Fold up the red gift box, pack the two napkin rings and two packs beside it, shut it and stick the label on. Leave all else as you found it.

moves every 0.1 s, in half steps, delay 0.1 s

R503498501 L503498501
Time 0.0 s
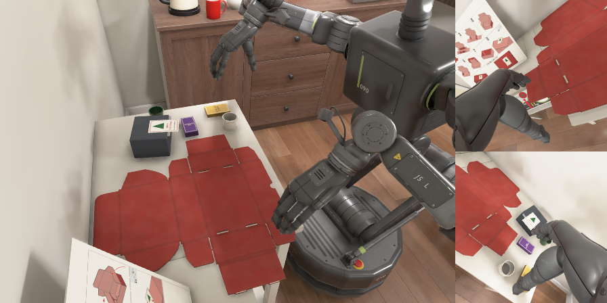C542 R504604457500600500408500460096t515488623i521606624m504606625r487607622l472604602e523584541 L537630352500600500592500540096t515512623i521394624m504394625r487393622l472396602e618617322

R503492501 L503492501
R503482501e499500494 L503482501e498494505
R504468503499500503500e501492493 L503466501499500503500e500482512
R505454502e504482491 L504454503e503470514
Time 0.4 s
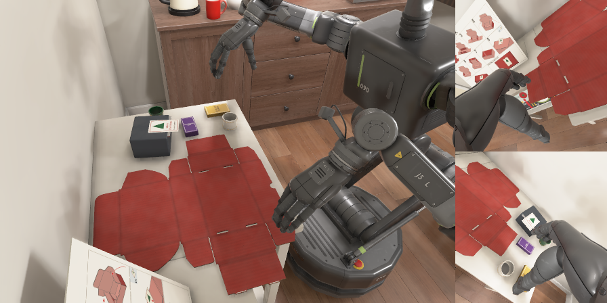C542 R504602457500600500408500460096t515488623i521606624m504606625r487607622l472604602e523584541 L537627352500600500592500540096t515512623i521394624m504394625r487393622l472396602e618616323

R505446502e506472490 L504446503e502462515
R503442501e505466488 L503442501e497458515
R500448500e507466492 L500446500e499458514
R500452500e509466495 L500452500e502458512
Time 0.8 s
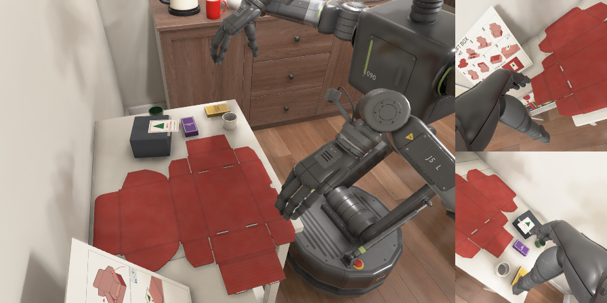C542 R505590457499600500408499460096t515488623i521606624m504606625r487607622l472604602e524577538 L537615352499600500592501540096t515512623i521394624m504394625r488393622l472396602e618607326

R501454502e510464497 L501454502e504458511
R501454502e507464496 L503454501e504458511
R503456501e508464498 L501456502e504458511
R503454501e507464496 L500454500e503458510
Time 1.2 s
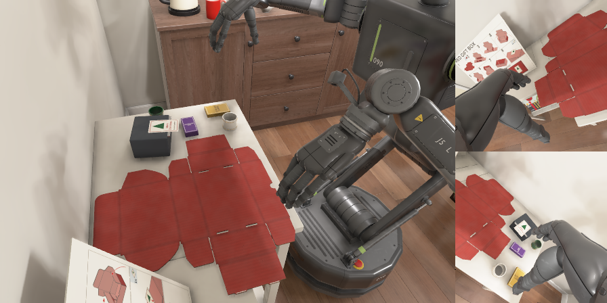C542 R505583457499600500408499460096t515488623i521606624m504606625r487607622l472604602e525572538 L537608352499600500592501540096t515512623i521394624m504394625r487393622l472396602e619601328

R500456500e507466496 L500456500e503460510
R500456500e506466494 L502456499e503460510
R502458499e507466496 L501458502e503460510
R503456501500500500500e506466494 L501458502e501460511
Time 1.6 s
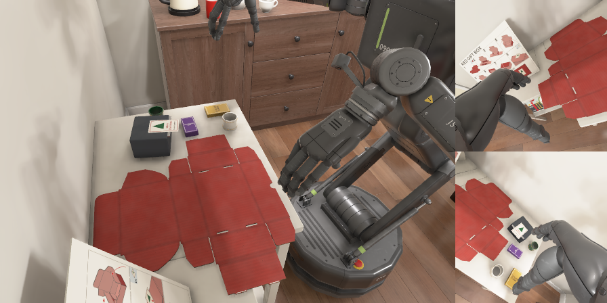C542 R505573457499600500408499460096t515488623i521606624m504606625r487607622l472604602e527563537 L537598352499600500592501540096t515512623i521394624m504394625r487393622l472396602e620591330

R501454502e504466495 L501454502e500460509
R500456500e503468494 L503456501e500462509
R500460500e502472492 L503460501499500498500e499466510
R500466500e502476492 L502466499e501468511
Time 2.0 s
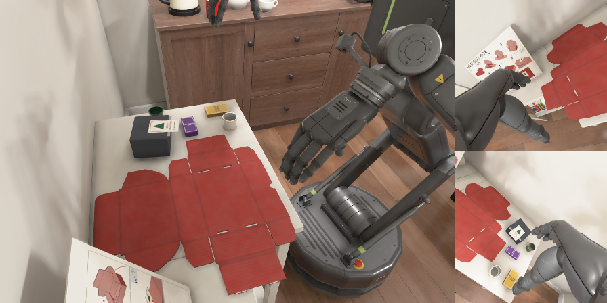C542 R504565457499600500408499460096t515488623i521606624m504606625r487607622l472604602e528557535 L537590352499600500592501540096t515512623i521394624m504394625r487393622l472396602e620583332

R501476502e503484494 L500474500e503476510
R503488501500500500500e502498495 Le502492508
hold
hold
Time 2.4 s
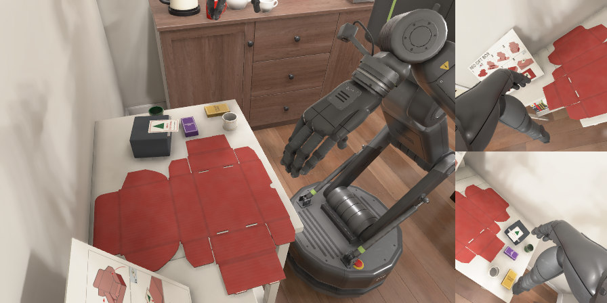C542 R504562457500600500408500460096t515488623i521606624m504606625r487607622l472604602e528555534 L537588352500600500592500540096t515512623i521394624m504394625r488393622l472396602e620581333

R501494502500500500500
hold
R503496501
B500504498
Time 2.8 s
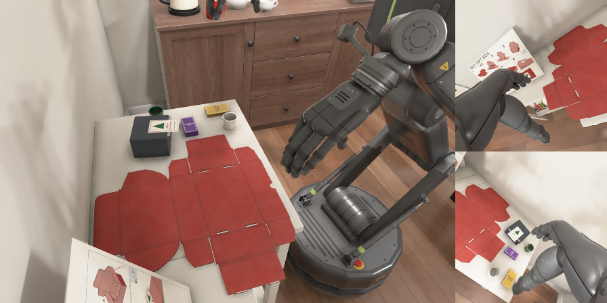C542 R504562457500600500408500460096t515488623i521606624m504606625r487607622l472604602e528555534 L537587352500600500592500540096t515512623i521394624m504394625r488393622l472396602e620581333

B500515490
B501530480
L507500492503500501500 B502542472
B503550468
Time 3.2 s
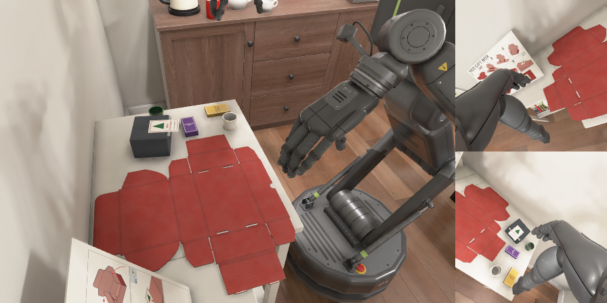C542 R508562455500600500407500464096t515488623i521606624m504606625r487607622l472604602e535555529 L535587348500600499593500536096t515512623i521394624m504394625r488393622l472396602e618581324

L504500491 B503552467
B503546470
B502536477
B501519487
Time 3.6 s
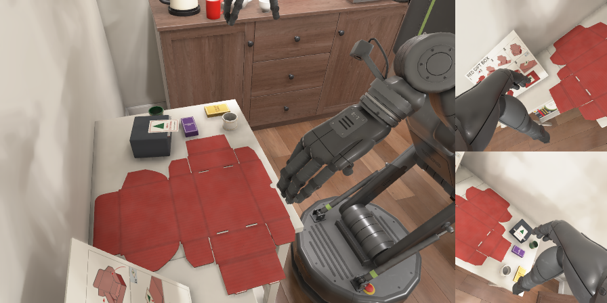C542 R515562444500600501404500473096t515488623i521606624m504606625r487607622l472604602e549555519 L533588335500600501596500528096t515512623i521394624m504394625r487393622l472396602e613581308

hold
hold
hold
hold
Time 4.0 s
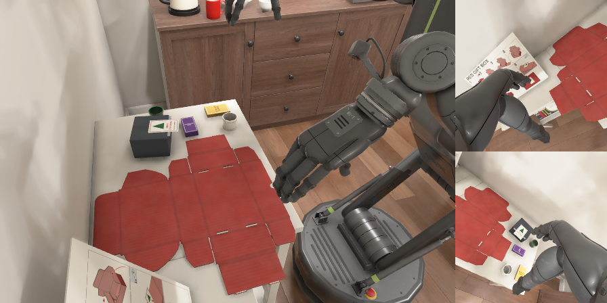C542 R515562447500600500404500474096t515488623i521606624m504606625r487607622l472604602e550555519 L532587338500600500596500527096t515512623i521394624m504394625r488393622l472396602e612581307

hold
hold
hold
hold
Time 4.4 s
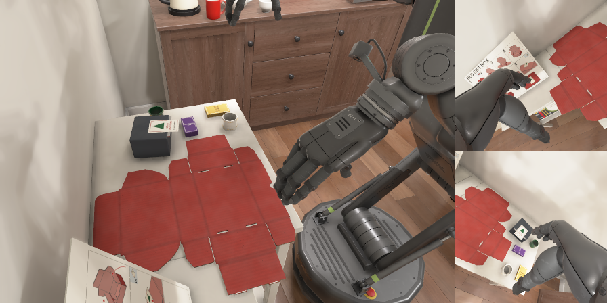C542 R515562445500600500404500473096t515488623i521606624m504606625r487607622l472604602e550555518 L533587336500600500596500527096t515512623i521394624m504394625r488393622l472396602e612581307

hold
hold
hold
L499498498
L487502498501500502500
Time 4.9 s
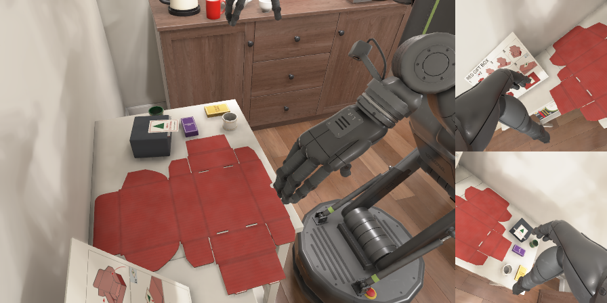C542 R515562445500600500404500473096t515488623i521606624m504606625r487607622l472604602e550555518 L533587337500600500596500527096t515512623i521394624m504394625r487393622l472396602e612581307

L465508494503500505500e484520520
L441518489505500509500e473538538
L422534484505498509500e464552554
L413558480502496508500e462558567
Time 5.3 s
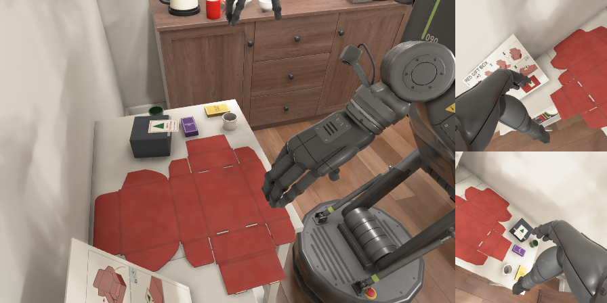C542 R515562445500600500404500473096t515488623i521606624m504606625r487607622l472604602e550555518 L524590335496600503596503527096t515512623i521394624m504394625r487393622l472396602e608587313

L415584479502496503500e464564580
L426610482499498498500e470566590
L441630489498498492500e475564594
L460642502496500489500e483558592
